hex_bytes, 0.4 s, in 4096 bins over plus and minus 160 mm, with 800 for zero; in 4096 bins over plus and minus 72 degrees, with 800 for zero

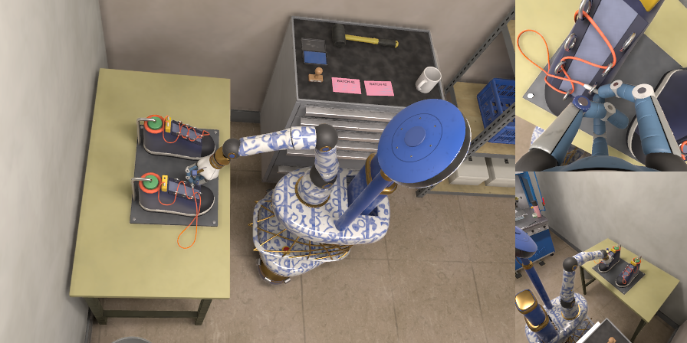R 57 1841 838, -52 84 -18, -16 11 98, 12, tips 0 28 103, 7 0 134, -7 0 134. Base. Camera 1962, 15 89 44, 99 -17 0

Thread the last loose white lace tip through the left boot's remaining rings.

6EAA597207AB72A9A6EEE800800800800800800800800800800800800
